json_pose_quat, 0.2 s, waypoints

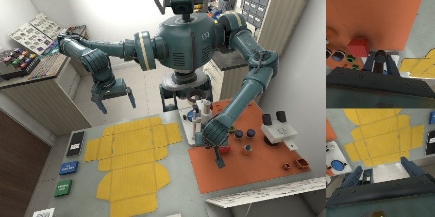R 320 -358 246, 0 0 -100, 0 -100 0, 110. L 469 -30 70, -32 8 -94, -25 -97 0, 32. Base. Camera 775 -187 667, -69 0 -73, 15 98 -14
{"right": {"position": [0.320, -0.358, 0.246], "rotation": [0.000, -1.000, 0.000, 0.000], "gripper": 0.110}, "left": {"position": [0.469, -0.030, 0.070], "rotation": [0.021, -0.978, 0.123, 0.169], "gripper": 0.032}, "base": [0.000, 0.000, 0.000]}

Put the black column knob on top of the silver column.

{"left": {"position": [0.464, -0.031, 0.126], "rotation": [-0.005, -0.986, -0.022, 0.164], "gripper": 0.000}}
